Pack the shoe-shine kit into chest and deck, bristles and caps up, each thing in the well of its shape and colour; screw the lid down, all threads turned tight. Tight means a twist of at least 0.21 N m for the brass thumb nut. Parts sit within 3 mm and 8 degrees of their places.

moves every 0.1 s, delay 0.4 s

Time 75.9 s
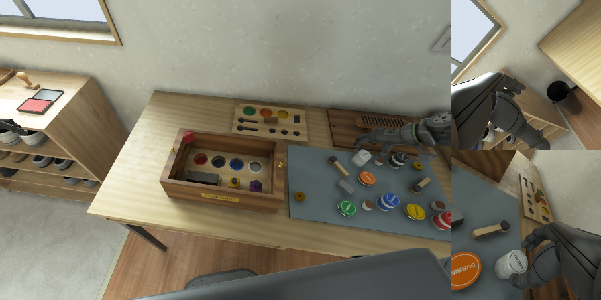C554 R621638342500600500423500563044t513512604i520568606m506569605r492534555l482533550e625555269 L368599321500600500488500401081t513510603i518411604m503410605r489410602l476412586e373547225 E491554

Rt500503500i500495500m500495500
hold
Rt500501500i500499500m500499500
Rt500507499i500497499m500498499r500500499l500500499
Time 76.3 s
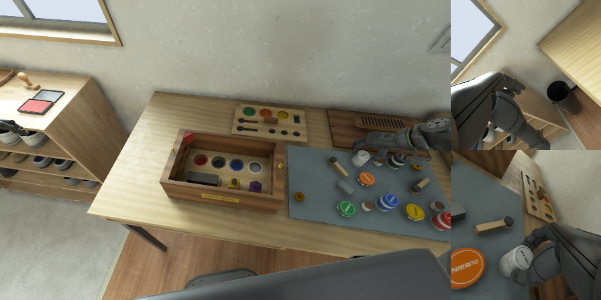C554 R621641341500600500423500563039t513514605i520566606m505566605r492534556l482533550e624557269 L368600321500600500488500401081t513510603i518411604m503410605r489410602l476412586e373547225 E491554

Rt501515497i499494498m500495498r500500497l500500498
Rt501519495i499491498m500492497l501500498
Rt502518496l501500498
Rt502518496i499490499m499491498r500500498l501501498
Rr500500498l501500498
Rr500500498l500500498
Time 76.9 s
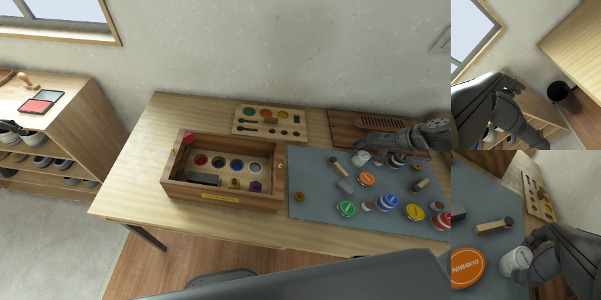C554 R621641341500600500423500563034t513516604i520563605m506563605r492534554l482533549e624557269 L368600321500600500488500401081t513510603i518411604m503410605r489410602l476412586e373547225 E491554

Rt501518496m500492498r500500498l500500498
hold
R499498499i499490498r500500498l500500498
R495489499500498500500
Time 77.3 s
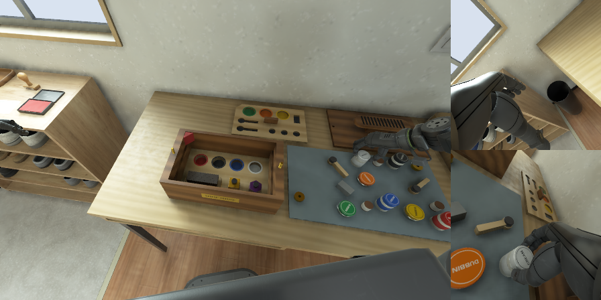C554 R621641341500600500423500563033t513517604i520563606m505562605r492534551l483533546e624557269 L368600321500600500488500401081t513510603i518411604m503410605r489410602l476412586e373547225 E491554

R488479498500496500500r500501498l500501498
R472471497500490500500
R456468495500485500500
R443467495500480500500
R436468495500477500500r500501499l500501499
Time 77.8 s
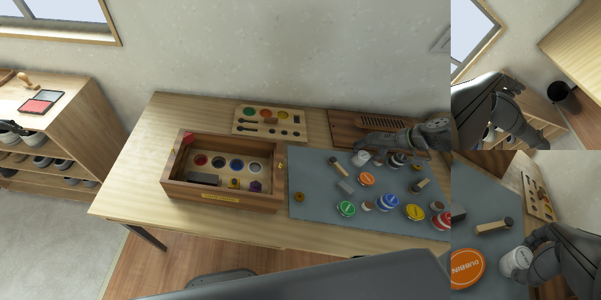C554 R621641341500600500422500563034t513517604i520563605m505563605r492534549l482533545e625557269 L368600321500600500488500401081t513510603i518411604m503410605r489410602l476412586e373547225 E491554

R432469494500476501500
R431469494500475501500
R430470493500475501500
R430470493500475501500e492494522
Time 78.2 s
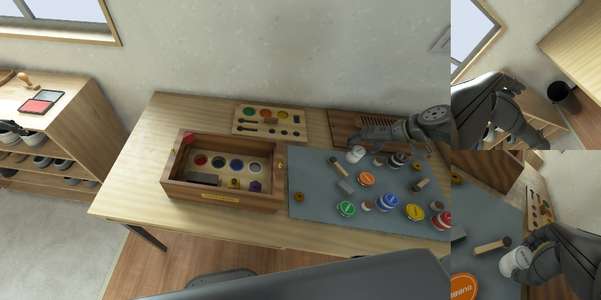C554 R608631341500600500413500550033t513517604i520563605m505563605r492535548l482534543e626553265 L368600321500600500488500401081t513510603i518411604m503410605r489410602l476412586e373547225 E491554

R430470493500476500500e489492527
R430470493499476500500
R430471493499475500500
R430473493499475501500
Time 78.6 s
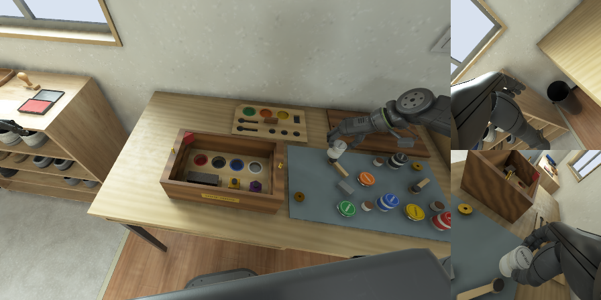C554 R587621339500600500403500526033t513517604i520563605m505563605r492535547l482535543e625552269 L368600321500600500488500401081t513510603i518411604m503410605r489410602l476412586e373547225 E491554

R429479493500474501500
R428487493500475501500e468496545
R432497493500476501500e464497545 Le500500501
R438507494500478501500
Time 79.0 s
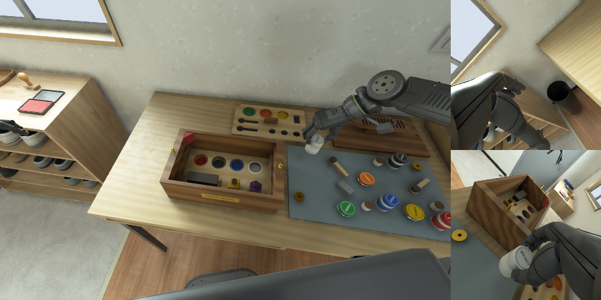C554 R565613338501600500400501500033t513517604i520563605m505563605r492535547l482535543e621550278 L368600321500600500488500401081t513510603i518411604m503410605r489410602l476412586e373547225 E491554

R450524495500482501500
R461540496500486500500
R472554496500490500500
R481559496501493500500e475526518
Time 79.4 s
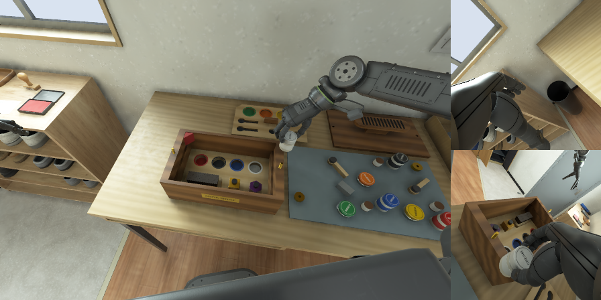C554 R544609336500600500403500474033t513517604i520563605m505563605r492535547l482535543e611549292 L368600321500600500488500401081t513510603i518411604m503410605r489410602l476412586e373547225 E491554

R489554497501496501500e481523512
R495544498
R498528498
R500515498
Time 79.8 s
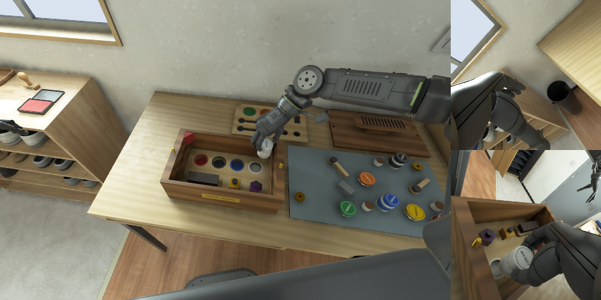C554 R531621335501600499409500459033t513517604i520563605m505563605r492535547l482535543e602555300 L368600321500600500488500401081t513510603i518411604m503410605r489410602l476412586e373547225 E491554

hold
hold
hold
hold
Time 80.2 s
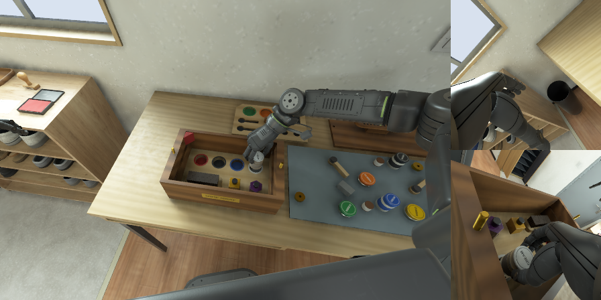C554 R529633335500600499410500457033t513517604i520563605m505563605r492535547l482535543e598559302 L368599321500600500488500401081t513510603i518411604m503410605r489410602l476412586e373547224 E491554

hold
hold
R502499499
hold
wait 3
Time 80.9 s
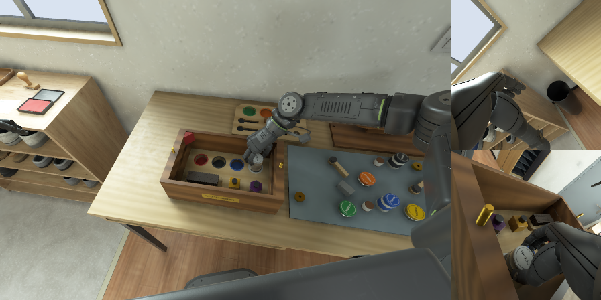C554 R529635335500600500410500457033t513517604i520563605m505563605r492535547l482535543e598560302 L368599321500600500488500401081t513510603i518411604m503410605r489410602l476412586e373547225 E491554

R502501499
R502503499
R502505499
R502506499
R501506499
R501506499
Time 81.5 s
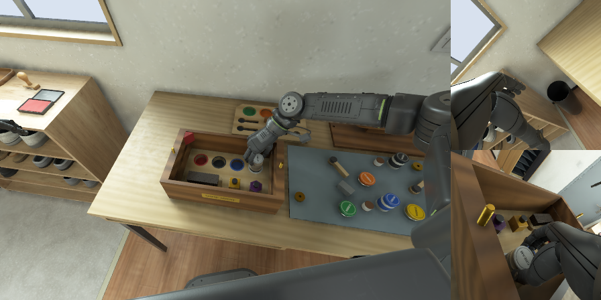C554 R529635335500600500410500457033t513517604i520563605m505563605r492535547l482535543e598560302 L368599321500600500488500401081t513510603i518411604m503410605r489410602l476412586e373547225 E491554

R501506499
R501507499
R501507499
R501506499
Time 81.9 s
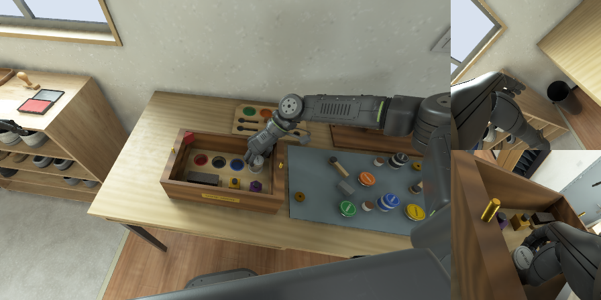C554 R529637335500600500410500457033t513517604i520563605m505563605r492535547l482535543e598561302 L368599321500600500488500401081t513510603i518411604m503410605r489410602l476412586e373547225 E491554

R501504499
hold
hold
hold
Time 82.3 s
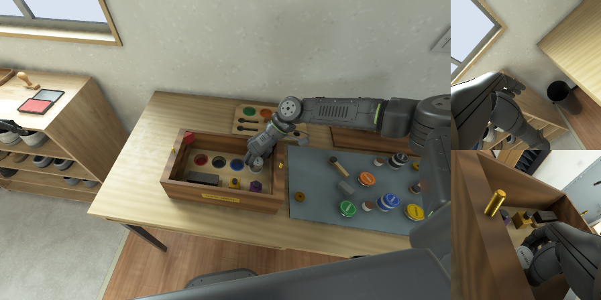C554 R530639335500600500410500457033t513517604i520563605m505563605r492535547l482535543e597562302 L368599321500600500488500401081t513510603i518411604m503410605r489410602l476412586e373547225 E491554

Rt500509498i500495499m500496499
Rt501500500i500500501m500499500
Rt500499500i500501500m500501500
Rt500499500i500502500m500502500
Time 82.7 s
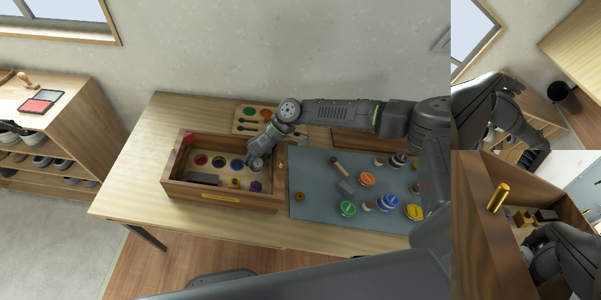C554 R530640335500600500410500457034t513517604i520563605m505563605r492535547l482535543e597563302 L368599321500600500488500401081t513510603i518411604m503410605r489410602l476412586e373547225 E491554

Rt500498500i500502500m500502500
Rt500498500i500503500m500503500
Rt500493500i500505500m500506500r500500502l500499503
Rt500495500m500504500r500499503
Rm500503500r500497504l501498505
Rr500499505l500500503
Rl500500503
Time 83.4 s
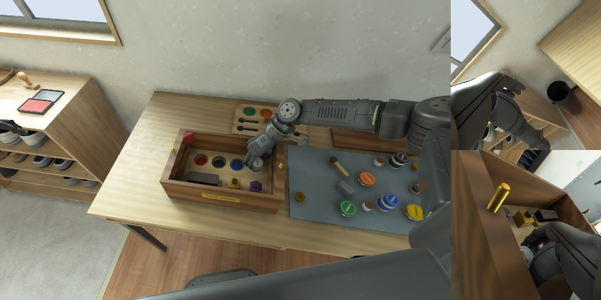C554 R530640335500600500410500457040t512513604i520567606m505566605r492535547l482535543e597563302 L368599321500600500488500401081t513510603i518411604m503410605r489410602l476412586e373547225 E491554

Rl500500501
Rr500500502l501499502
hold
Rl500500501
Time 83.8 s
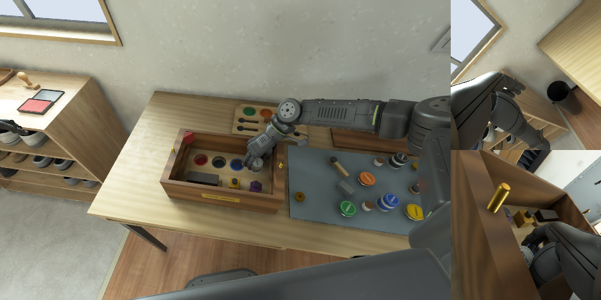C554 R530640335500600500410500457048t512509604i520570606m505570605r492533552l482534547e597563302 L368599321500600500488500401081t513510603i518411604m503410605r489410602l476412586e373547225 E491554

Rl500500501
hold
R501492499t500499500m500501500
R501479499
R502463499
R505449499500501500500e513473495
R512445499500504500500
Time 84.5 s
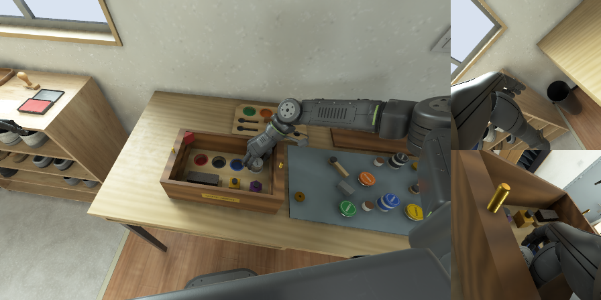C554 R530640335500600500410500457049t512509604i520570606m505570605r492534555l482533550e597563302 L368599321500600500488500401081t513510603i518411604m503410605r489410602l476412586e373547225 E491554

R522449500500507500500
R536461500501512501500
R551475500502517501500
R563487501502521501500
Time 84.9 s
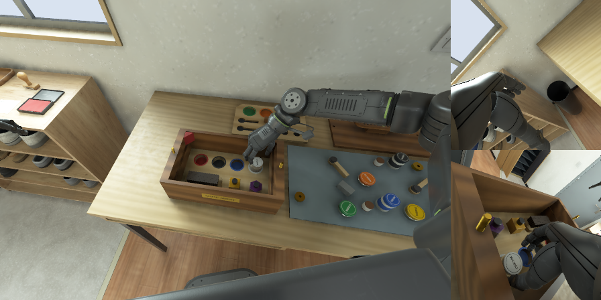C554 R531627335500600501409500458050t512508604i520570606m505571605r492534555l482533550e601556300 L368599321500600500488500401081t513510603i518411604m503410605r489410602l476412586e373547225 E491554

R570495501503523501500e540495451
R573500501503525500500
R573505501503525500500
R573508501503525500500
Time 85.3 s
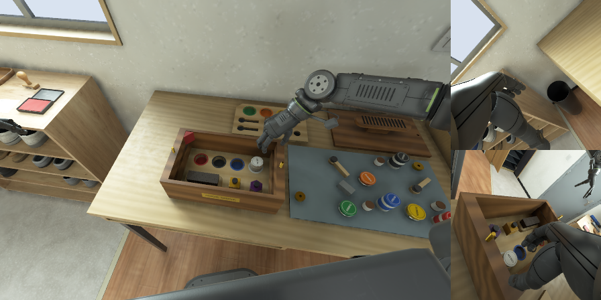C554 R543617335499600503404500473050t512508604i520570606m505571605r492534555l482533550e612551290 L368599321500600500488500401081t513510603i518411604m503410605r489410602l476412586e373547225 E491554

R573510502503525500500
R574510501503525499500
R574511502503526499500
R574511501503525498500
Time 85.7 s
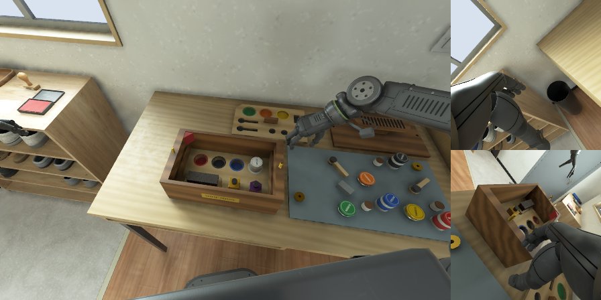C554 R565618336499600506400499499050t512508604i520570606m505571605r492534555l482533550e622552275 L368600321500600500488500401081t513510603i518411604m503410605r489410602l476412586e373547225 E491554

R573511502503525498500
R573511501503525498500
R573511501503526498500
R573511501503526498500
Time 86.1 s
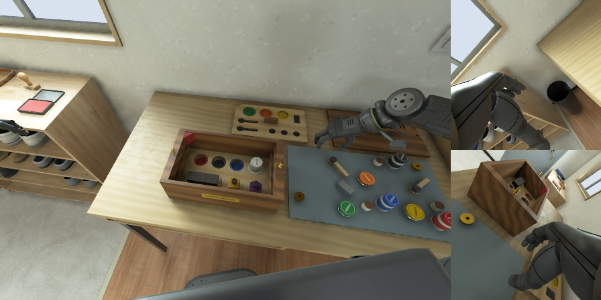C554 R585621337501600508403499522050t512508604i520570606m505571605r492534555l482533550e626552265 L368600321500600500488500401081t513510603i518411604m503410605r489410602l476412586e373547225 E491554

R573511502503526497500
R573511502503525497500
R573511502503525497500
R571511502503525497500
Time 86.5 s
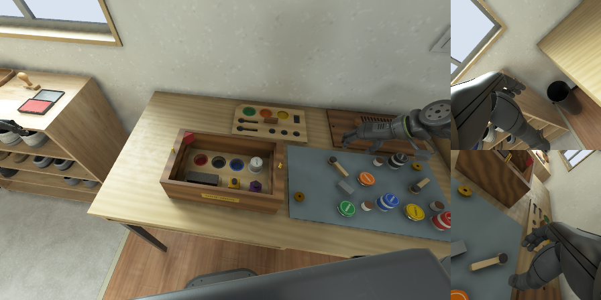C554 R608625337505599510412500548050t512508604i520570606m505571605r492534555l482533550e629552257 L368600321500600500488500401081t513510603i518411604m503410605r489410602l476412586e373547225 E491554

R569511502503524497500
R562512502502522497500
R550513501502518497500
R535512501501512497500
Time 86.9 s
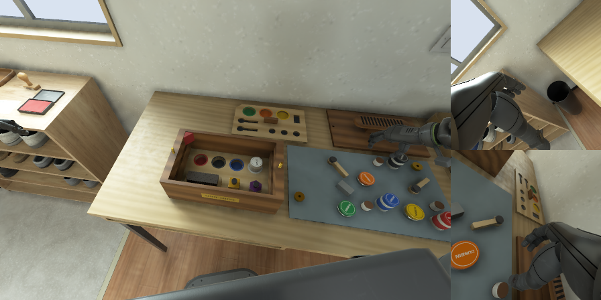C554 R633629338511599511430500572050t512508604i520570606m505571605r492534555l482533550e629552255 L368600321500600500488500401081t513510603i518411604m503410605r489410602l476412586e373547225 E491554

R519508500501507498500
hold
hold
hold
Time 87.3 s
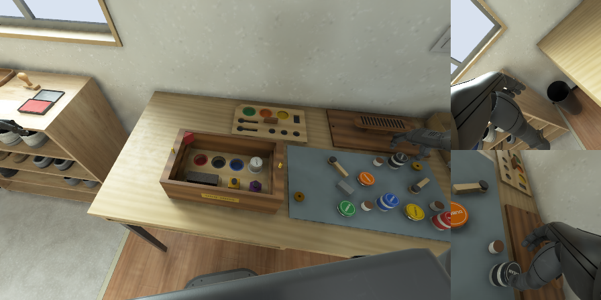C554 R650633339515598510447500585050t512508604i520570606m505571605r492534555l482533550e628554259 L368600321500600500488500401081t513510603i518411604m503410605r489410602l476412586e373547225 E491554

hold
hold
R500499500
R500503500
R500509500
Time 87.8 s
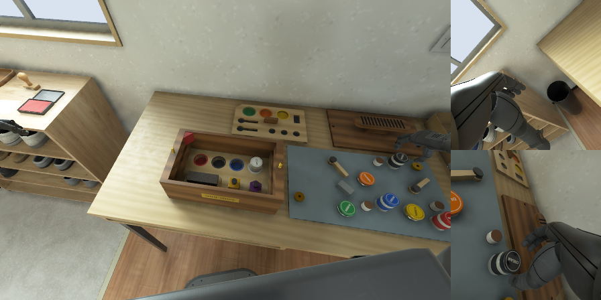C554 R652634339516598510449500586050t512508604i520570606m505571605r492534555l482533550e628554260 L368600321500600500488500401081t513510603i518411604m503410605r489410602l476412586e373547225 E491554

R500516499t500501500m500499500
R500521499t500506500i500498500m500497500
R500519499t500502500m500498500
R500513499t500503500i500499500
Rt501510499i500495499m500495499r500500499l500500499
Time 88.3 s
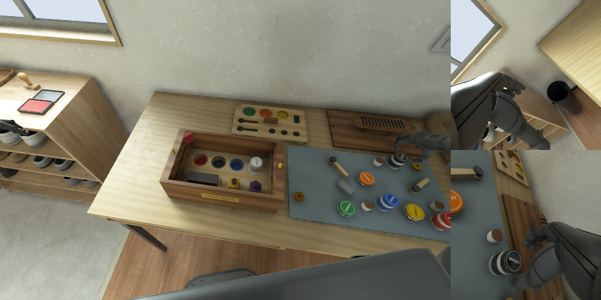C554 R652636339516598510449500586050t512508604i520570606m505571605r492534555l482533550e627555261 L368600321500600500488500401081t513510603i518411604m503410605r489410602l476412586e373547225 E491554

Rt500501500i500499500m500499500r500500501l500499500
Rt500506499i500496499m500496499r500500499l500500499
Rt500511498i500493499m500494499r500500498l500500498
Rt501517496i499490498m500491498l501500498
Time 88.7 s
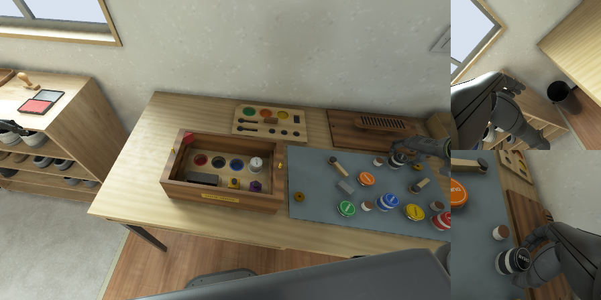C554 R652641339516598510449500586043t513513604i520568606m505568605r492534555l482533550e626557264 L368600321500600500488500401081t513510603i518411604m503410605r489410602l476412586e373547225 E491554

Ri499491499r500500498l501500498
Rt501516497i499490499m500492499r500500498l501501498
Rr500500498
Rr500500498l500500498
Rr500500498l500500498
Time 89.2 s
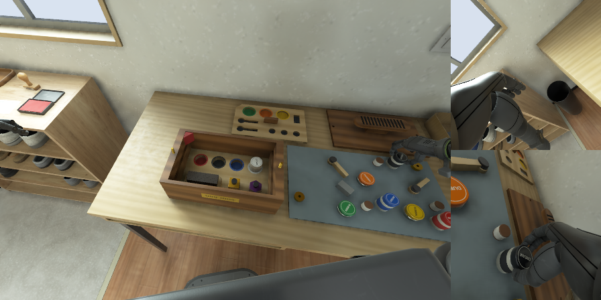C554 R652641339517598510449500586034t513518604i520565605m505564604r492534553l482533548e626557264 L368600321500600500488500401081t513510603i518411604m503410605r489410602l476412586e373547225 E491554

hold
Rt502516496r500500498l500500498
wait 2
Rr499501499l500501499
R499500499
hold
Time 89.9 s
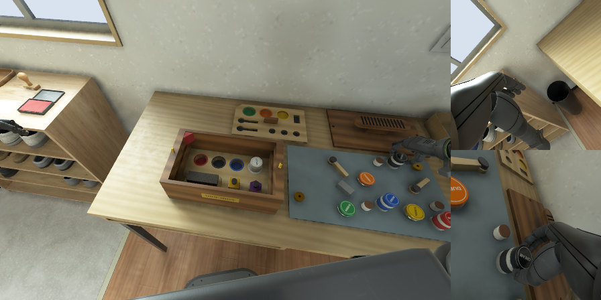C554 R653641339517598510449500586033t513518604i520564605m505563605r492534548l482533544e626557264 L368600321500600500488500401081t513510603i518411604m503410605r489410602l476412586e373547225 E491554

hold
Rr500501499l500501500
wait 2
R496487499
R492475499500499500500
R479464499500496500500
R464462498500493500500
R447466499500491500500
R435472499500489500500
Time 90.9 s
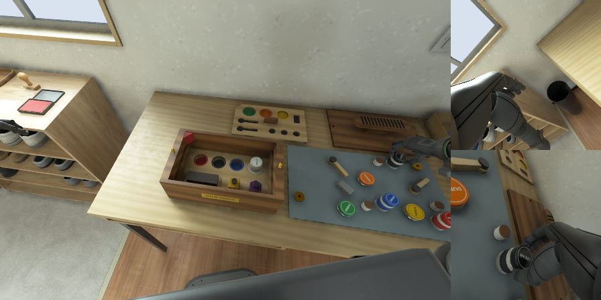C554 R652640339516598510449500586033t513518604i520564605m505563605r492535547l482535543e627556262 L368600321500600500488500401081t513510603i518411604m503410605r489410602l476412586e373547225 E491554

R428476499500487501500
R424479499500486501500
R423480499500486501500
R423480499500486501500
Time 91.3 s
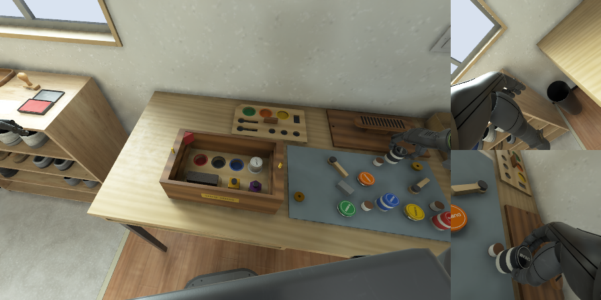C554 R643630339516598510444500583033t513518604i520564605m505563605r492535547l482535543e629552255 L368599321500600500488500401081t513510603i518411604m503410605r489410602l476412586e373547225 E491554

R423480499500486501500
R423481499500486501500
R423481498500486501500
R423482498500486501500
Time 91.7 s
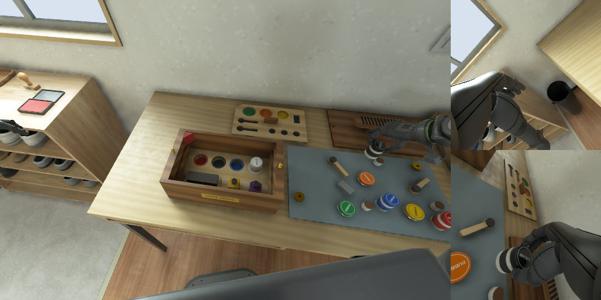C554 R618623339515598513432501574033t513518604i520564605m505563605r492535547l482535543e630550251 L368600321500600500488500401081t513510603i518411604m503410605r489410602l476412586e373547225 E491554

R423481498500486501500
R423481498500486500500
R423481499500486500500
R424482499500486500500
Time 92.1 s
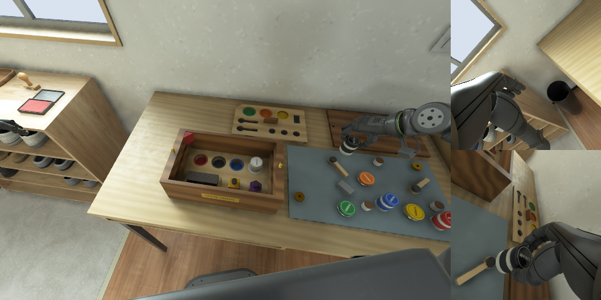C554 R595617340512598515422500563033t513518604i520564605m505563605r492535547l482535543e629550254 L368600321500600500488500401081t513510603i518411604m503410605r489410602l476412586e373547225 E491554

R424485499500486501500e484505544
R424489498500486501500
R423493498500486501500
R423496498500486500500
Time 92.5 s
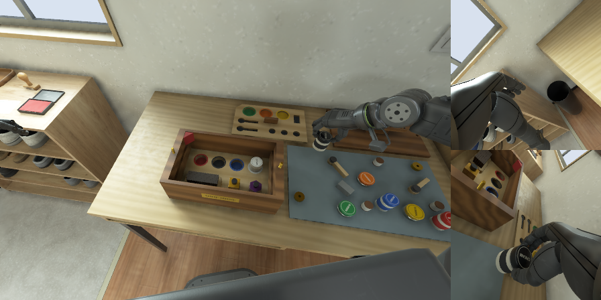C554 R571612340510598516414501551033t513518604i520564605m505563605r492535547l482535543e627552264 L368600321500600500488500401081t513510603i518411604m503410605r489410602l476412586e373547225 E491554

R422498498500486500500
R423500498501486501500
R425508498501487501500
R429517499501487501500e452513546
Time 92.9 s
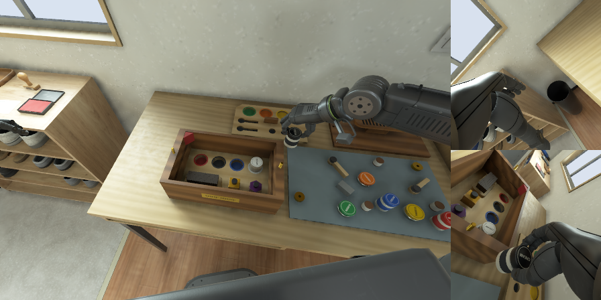C554 R548609340508598517407501538033t513518604i520564605m505563605r492535547l482535543e620554279 L368600321500600500488500401081t513510603i518411604m503410605r489410602l476412586e373547225 E491554

R434531498500488501500
R440541499500489501500
R446550498500490501500
R454553498501492501500
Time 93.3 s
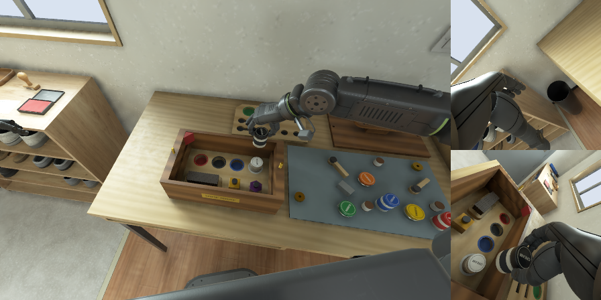C554 R524610340505598518403501524033t513518604i520564605m505563605r492535547l482535543e607558294 L368600321500600500488500401081t513510603i518411604m503410605r489410602l476412586e373547225 E491554

R467549498501494501500
R480541499
R492528499501498500500
hold
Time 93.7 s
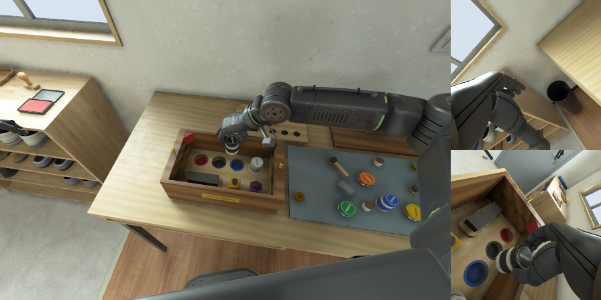C554 R507620340503598518401501513033t513518604i520564605m505563605r492535547l482535543e596563302 L368600321500600500488500401081t513510603i518411604m503410605r489410602l476412586e373547225 E491554

R501506499
hold
hold
hold
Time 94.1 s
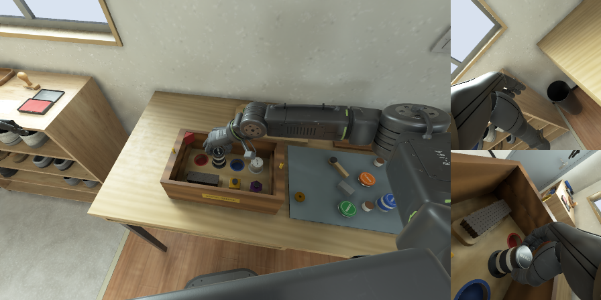C554 R498634340502598519400500508033t513518604i520564605m505563605r492535547l482535543e587571305 L368600321500600500488500401081t513510603i518411604m503410605r489410602l476412586e373547224 E491554

hold
hold
R502499499
R503499499
hold
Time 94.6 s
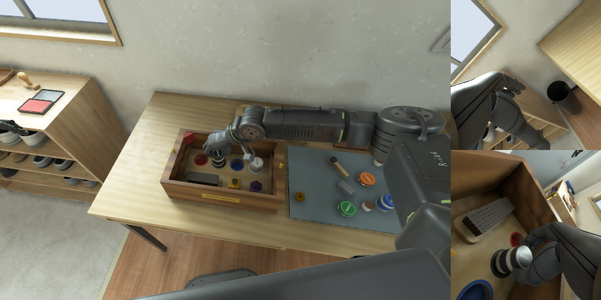C554 R498635340502598519400500508033t513518604i520564605m505563605r492535547l482535543e587572305 L368600321500600500488500401081t513510603i518411604m503410605r489410602l476412586e373547225 E491554

hold
hold
Rt501516496m500492497r500501500
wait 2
R501500500
R501502500
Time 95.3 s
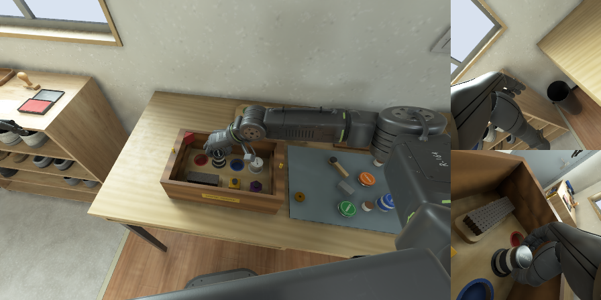C554 R498635340502598519400500508033t513518604i520564605m505563605r492535547l482535543e587572305 L368600321500600500488500401081t513510603i518411604m503410605r489410602l476412586e373547225 E491554

R500504500
R501506499
R501506499
R501506499
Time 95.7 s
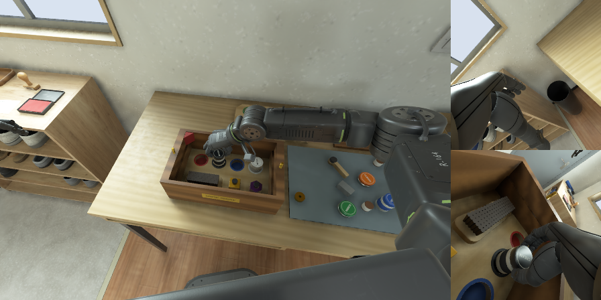C554 R498635340502598519400500508033t513518604i520564605m505563605r492536547l482535543e587572305 L368600321500600500488500401081t513510603i518411604m503410605r489410602l476412586e373547225 E491554

R501507499
R501507499
R501507499
R501506499
